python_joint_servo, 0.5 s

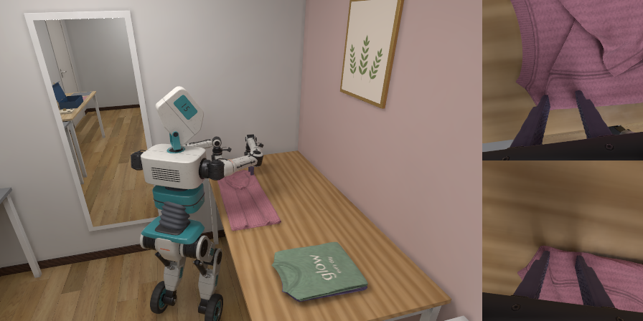R joints 81 32 -77 58 79 -93 85, 601 -277 17, 0 0 -100, -86 -51 0, 46. L joints 77 -5 -74 63 71 -99 6, 490 -70 18, 0 0 -100, -86 -51 0, 47. Torso joints 277. Base. Camera -1307 -825 1050, 86 28 -43, 30 -95 -3
right.servo_j([1.412, 0.556, -1.340, 1.019, 1.378, -1.620, 1.481])
right.gripper.move(0.046)
left.servo_j([1.343, -0.094, -1.298, 1.104, 1.238, -1.722, 0.104])
left.gripper.move(0.047)
torso.move(0.277)
base.move(0.000, 0.000, 0.000)

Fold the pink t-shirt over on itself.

right.servo_j([1.398, 0.581, -1.339, 1.061, 1.375, -1.613, 1.492])
right.gripper.move(0.028)
left.servo_j([1.337, -0.102, -1.304, 1.108, 1.233, -1.725, 0.117])
left.gripper.move(0.037)
